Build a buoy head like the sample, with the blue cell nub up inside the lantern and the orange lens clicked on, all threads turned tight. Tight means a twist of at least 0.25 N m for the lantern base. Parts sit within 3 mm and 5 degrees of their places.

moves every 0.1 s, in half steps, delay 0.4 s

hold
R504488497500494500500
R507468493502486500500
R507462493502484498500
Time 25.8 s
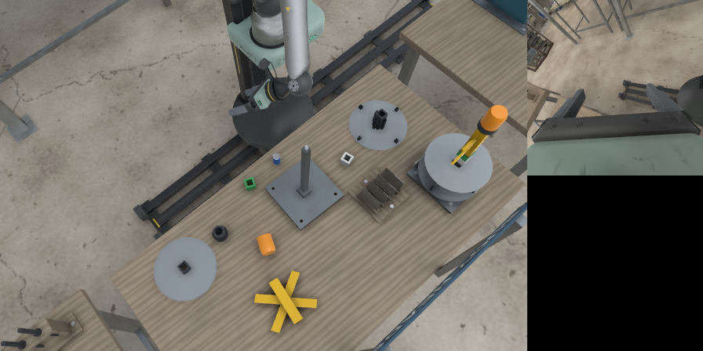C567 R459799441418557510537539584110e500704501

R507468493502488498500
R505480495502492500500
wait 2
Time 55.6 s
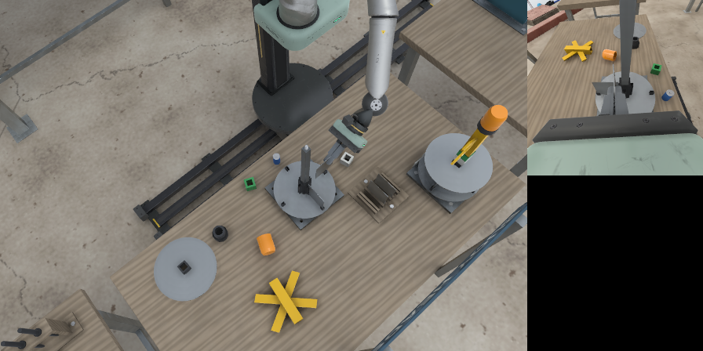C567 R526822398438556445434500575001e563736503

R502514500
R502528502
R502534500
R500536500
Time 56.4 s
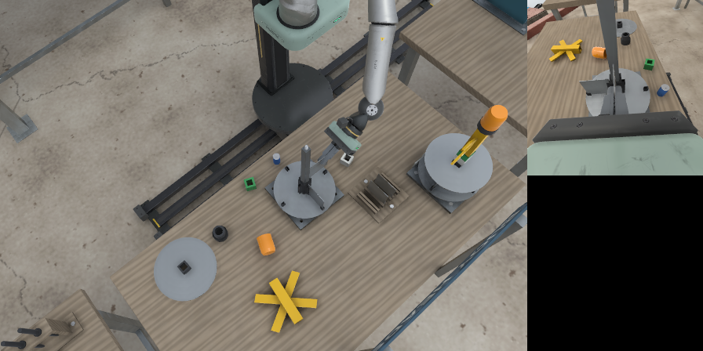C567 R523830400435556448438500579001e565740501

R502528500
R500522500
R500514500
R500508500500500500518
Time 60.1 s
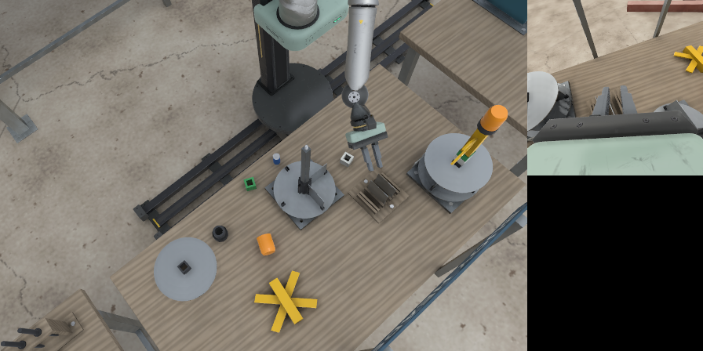C567 R564817387531559425408500461019e550726502

R506530501
R502510502
R500500502
hold
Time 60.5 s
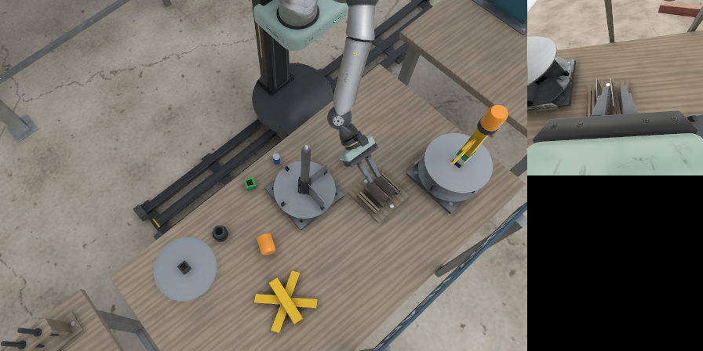C567 R567839388550557435421500439019e552742490

hold
hold
R507520493
R514542486500498500500
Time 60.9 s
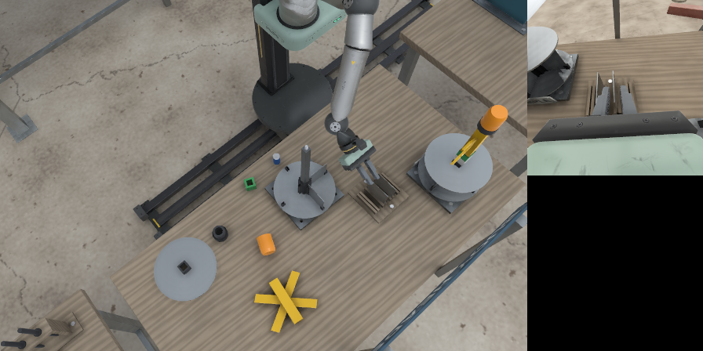C567 R568843389553556436424500436019e552746487

R514544484
R510534486
R507524493
R505516495
hold
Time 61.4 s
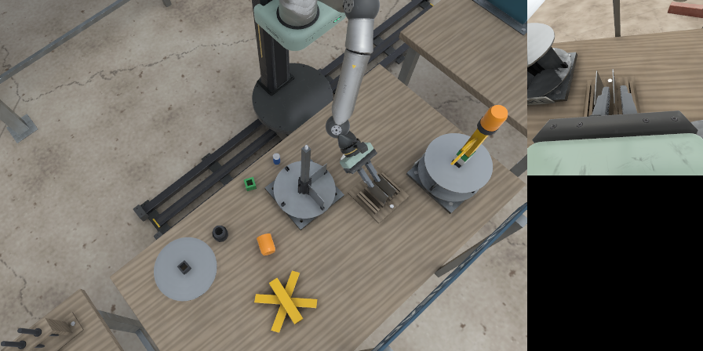C567 R569847387554556437424500435019e553750485

hold
R500500500500500500481
hold
hold
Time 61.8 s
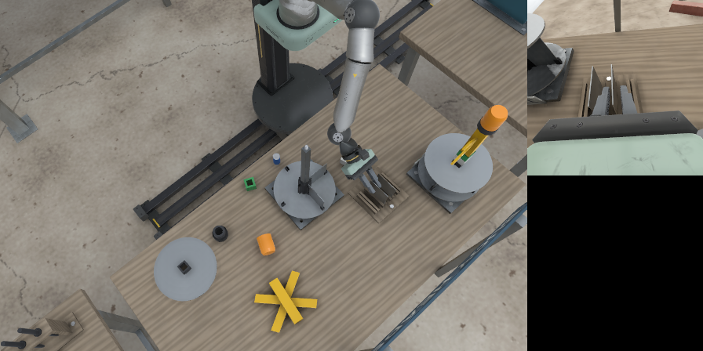C567 R571853385554556437424500435019e553755483

hold
hold
hold
R500454500
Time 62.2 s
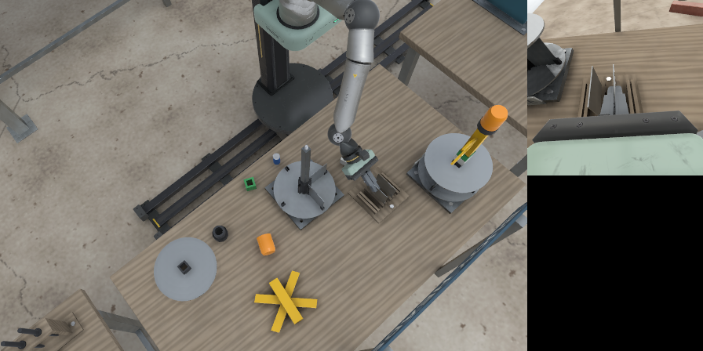C567 R571853385554556437424500435001e553755483

R495412505
R467414525500502500500
R439442543
R425456553
R419462556500502500500
R419464558
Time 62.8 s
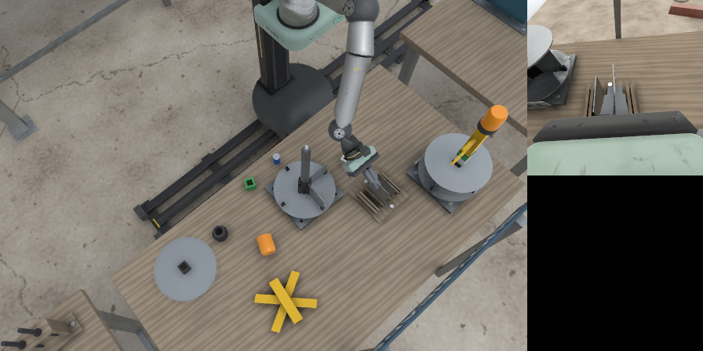C567 R571843385554556437424500435001e552748486

R419464558
R417464558
R417464558500502500500
R417468558
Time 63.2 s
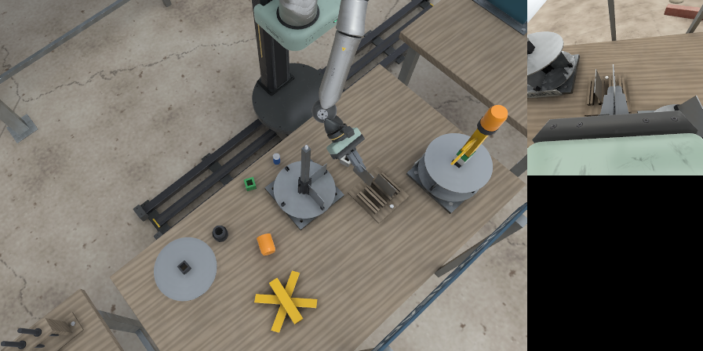C567 R555833396553556436423500436001e547734492

R419478556502502500500
R434498548
R452514535500500500500
R474514516
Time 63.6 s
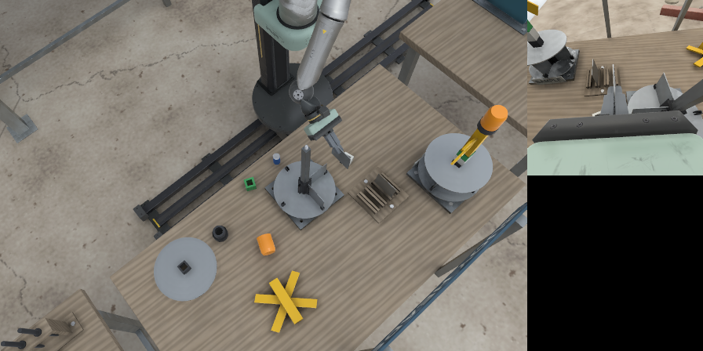C567 R537824409552556435422500437001e538724498

hold
hold
hold
B500498500
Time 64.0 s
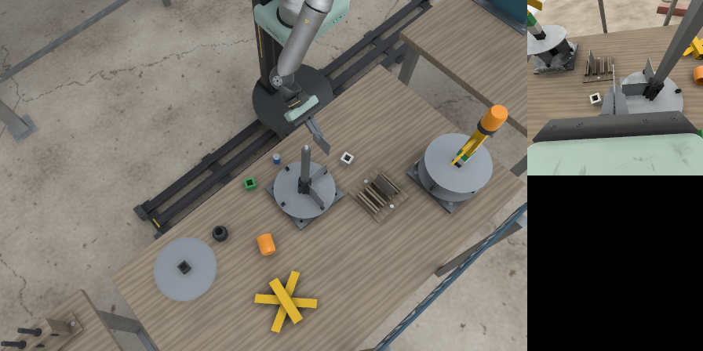C567 R523823420552556435422500438001e531720500

B500490500
B500476500
B500461500
B500452500
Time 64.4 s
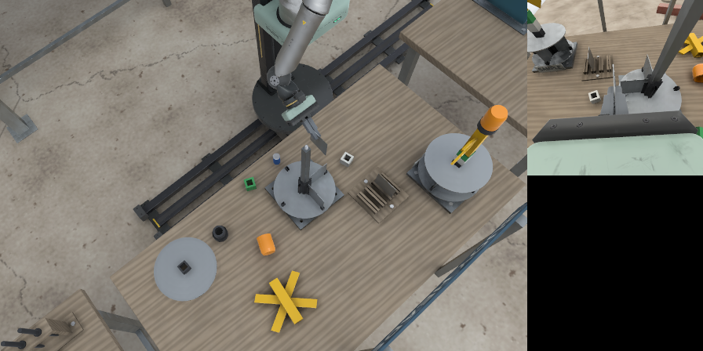C567 R522824420552556435422500438001e531720499

B500452500
B500460500
R502500502 B500473500
hold
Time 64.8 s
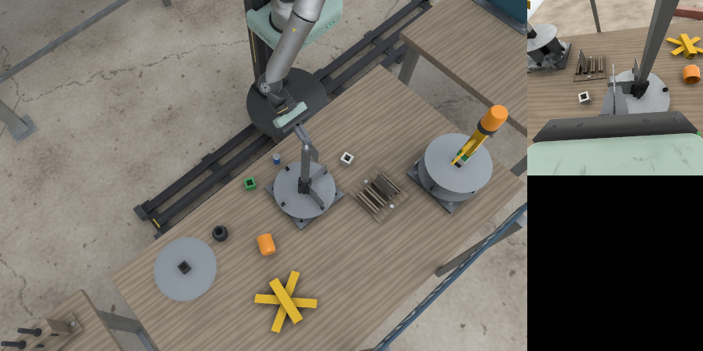C567 R512824412551556435422500438001e524720493

hold
hold
hold
hold
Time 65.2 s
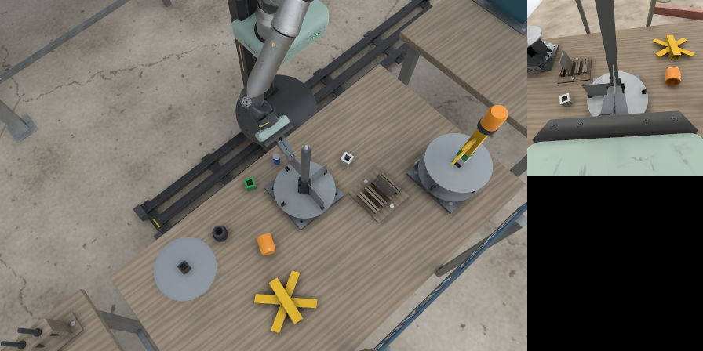C567 R500824402552556435422500438001e510720481

R500502500
R498514500
R498526502
R500532500
R500536500
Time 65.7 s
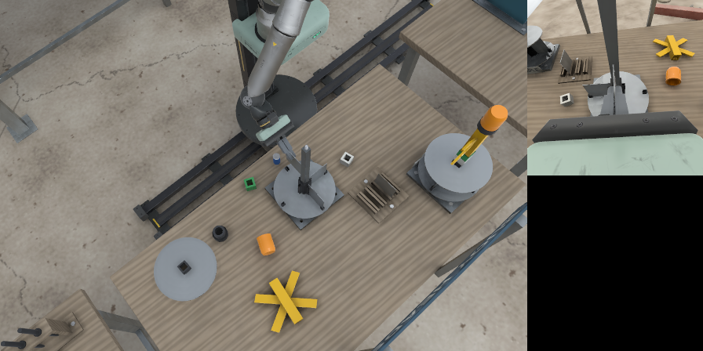C567 R501824402552556435422500438001e510720481

R502552498
R502564498
R500556498
R500540500
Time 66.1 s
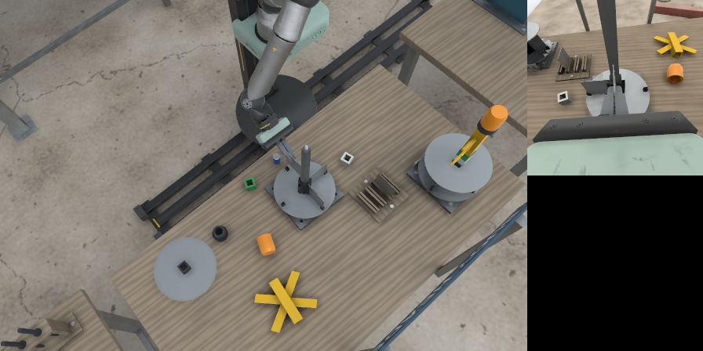C567 R501828402551556435422500438001e511724478

R500528502
R500522502
R500514500
R500508500500500500518
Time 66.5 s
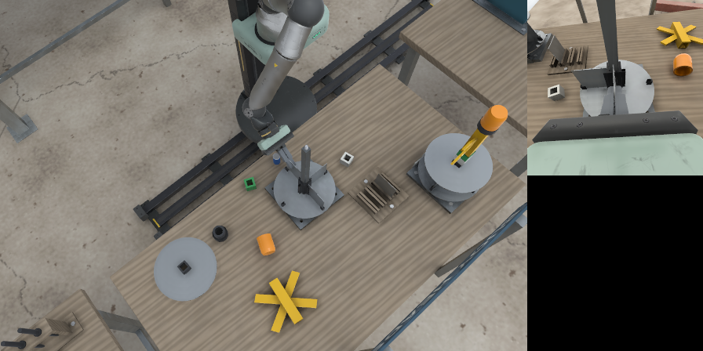C567 R501840402552556435422500438001e512733470

R498504500
hold
hold
hold
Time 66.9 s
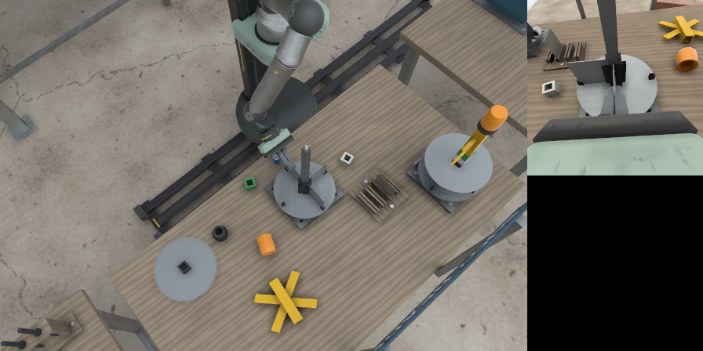C567 R501846402552556435422500438001e512737467

hold
hold
hold
R502500502
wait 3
R494458517
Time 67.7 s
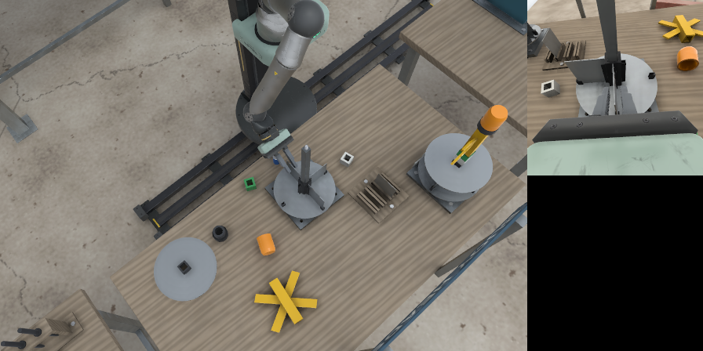C567 R501846402552556435422500438019e512737467

R496420529
R533420518
R576442495
R601462486500498500500
R607480483
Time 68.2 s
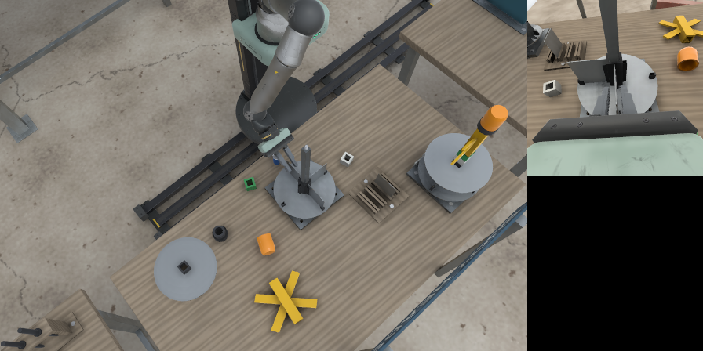C567 R501843404551556435422500438019e511734469

R610494478500498500500
R610502480
R606510481
R606518481500498500500
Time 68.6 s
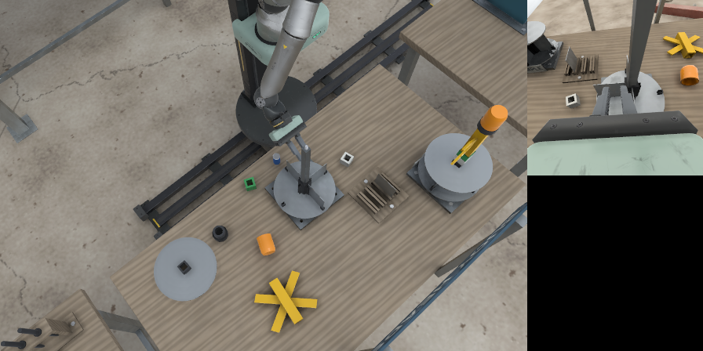C567 R514829405552556435422500437019e516722482

R604528481
R603536483
R601542486500498500500
R597542484
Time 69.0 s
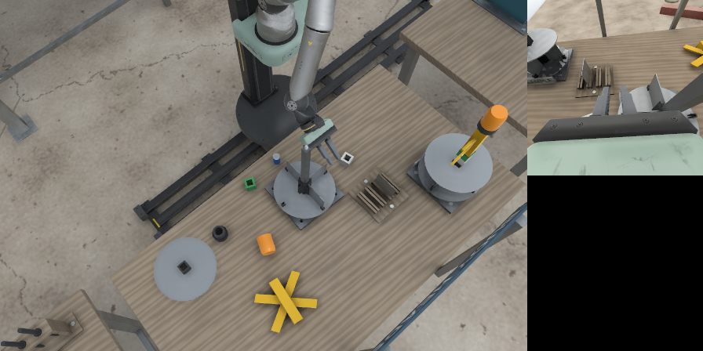C567 R538829400553556436423500437019e526722487

R579536487
R557528492
R530514496
hold
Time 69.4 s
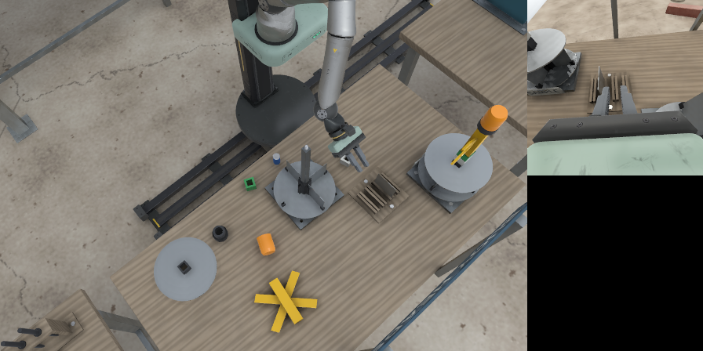C567 R562837396554556437424500435019e538731487

hold
hold
R505522493
R512542486
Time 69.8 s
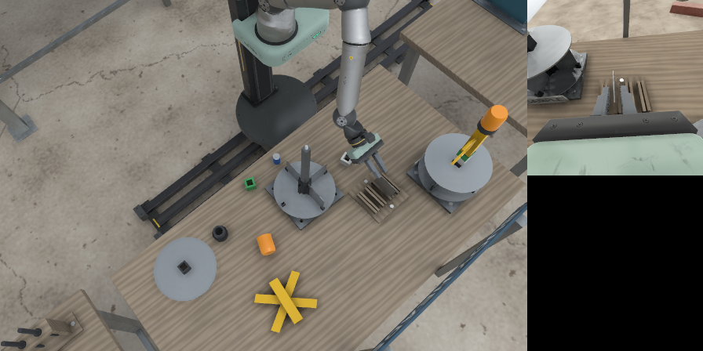C567 R575843394554556437424500435019e545738486

R514544484
R510532488
R507522491
R503516495
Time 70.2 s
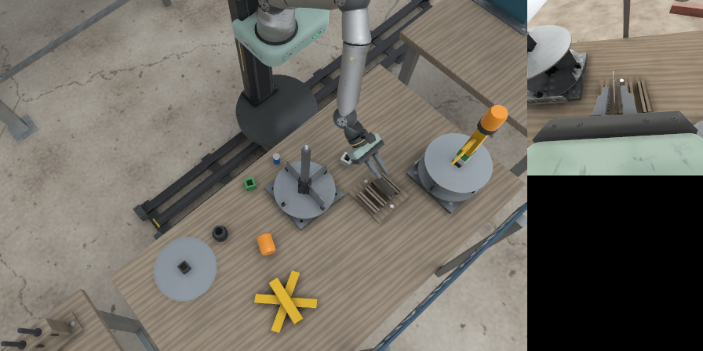C567 R575844394554556437424500435019e546739485

R502506498
hold
hold
R498500500500500500481
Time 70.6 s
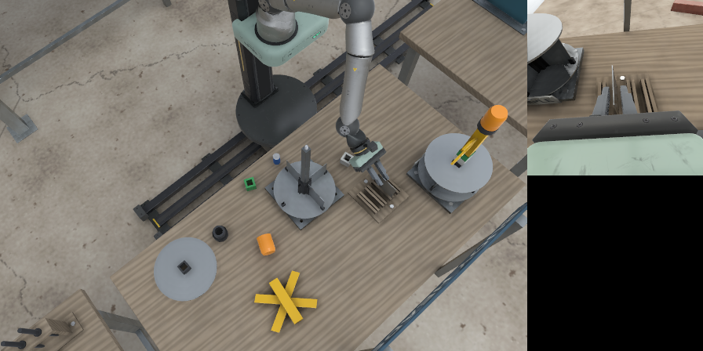C567 R578852391554556437424500435019e549747482

hold
R500500500
hold
hold
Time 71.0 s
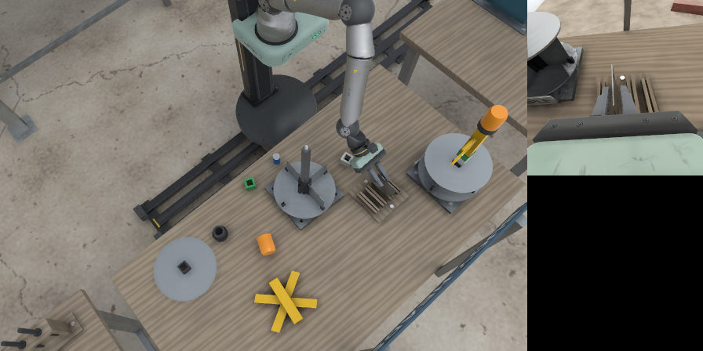C567 R578853391554556437424500435019e549748482

hold
R500456500
R503412504500498500500
R511398519500490500500
R519408536500482500500
R525412547500478500500
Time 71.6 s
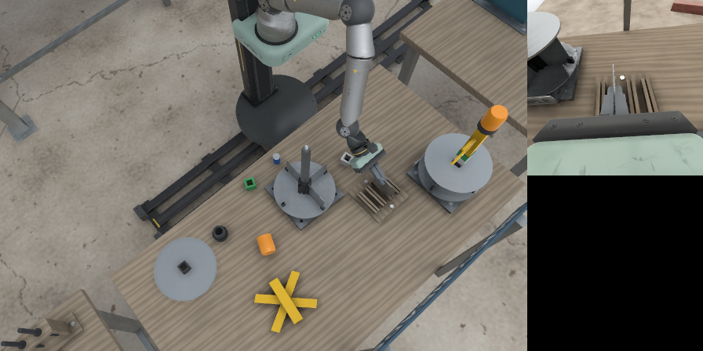C567 R578853391554556437424500435001e549748482

R530416556500474500500
R532418558500472500500
R532418558500472500500
R533418560502472500500
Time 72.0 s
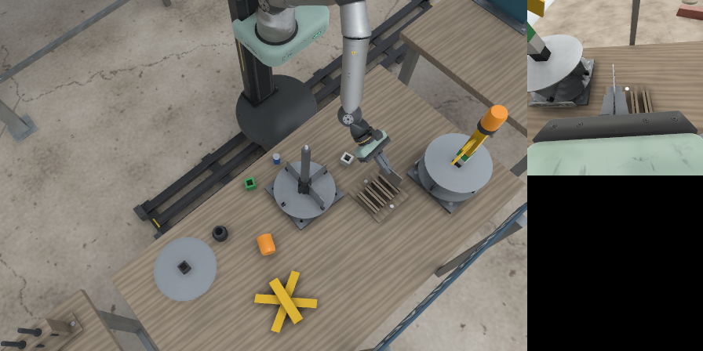C567 R580833395558556441429500430001e542732489

R533418560502470500500
R531418558500470500500
R531420558500472500500
R531420560500472500500
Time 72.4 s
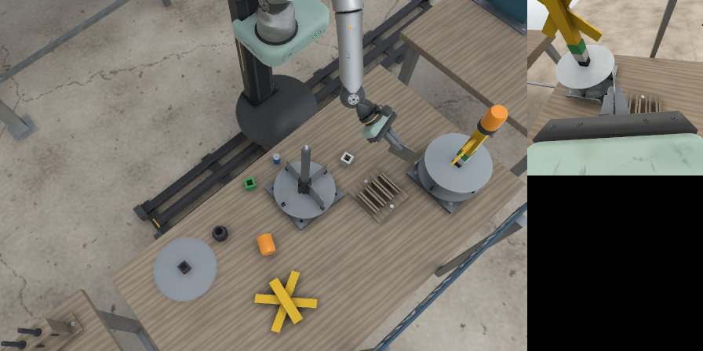C567 R587815408569556453444500417001e532718498

R531420562500470500500
R531422564500470500500
R533426564502472500500
R528442557502478500500
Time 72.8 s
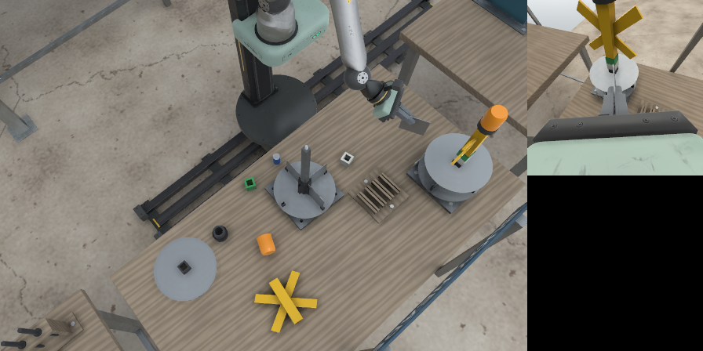C567 R594796421577556470464500407001e524709507

R520460544500484500500
R511478523500490498500
hold
hold
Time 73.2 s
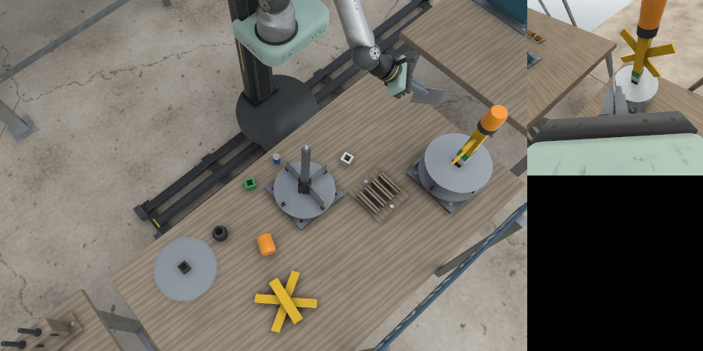C567 R601779435582556487485500401001e518704514

hold
hold
B500497500
R500500500 B500491500
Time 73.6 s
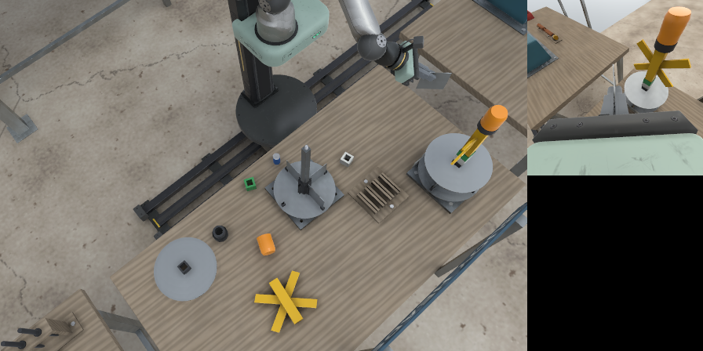C567 R604774441583556494493500400001e516702517

B500483500
B500476500
B500470500
B500465500
B500459500
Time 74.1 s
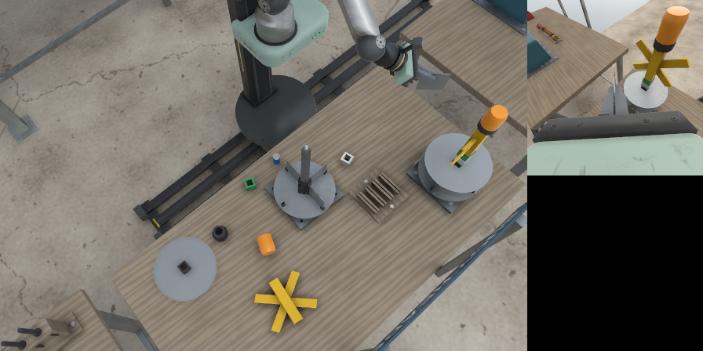C567 R602774440583556494493500400001e515703516

B500453500
B500448500
B500444500
B500440500
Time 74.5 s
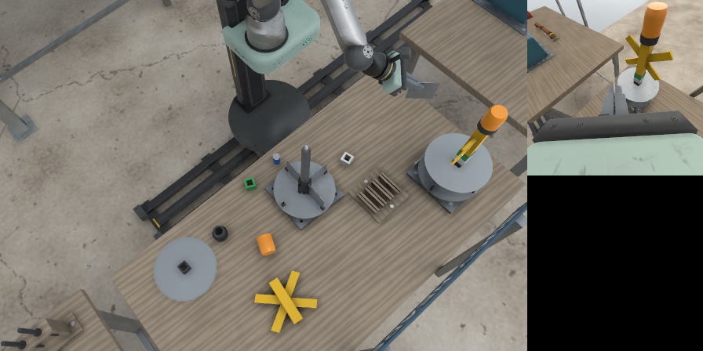C567 R593774432583556494493500400001e505702507

B500437500
B500434500
B500432500
B500430500
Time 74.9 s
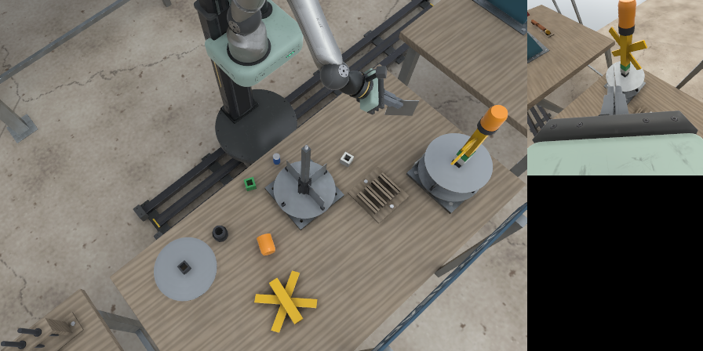C567 R575774417583556494493500400001e488702493

B500429500
B500429500
B500430500
B500431501
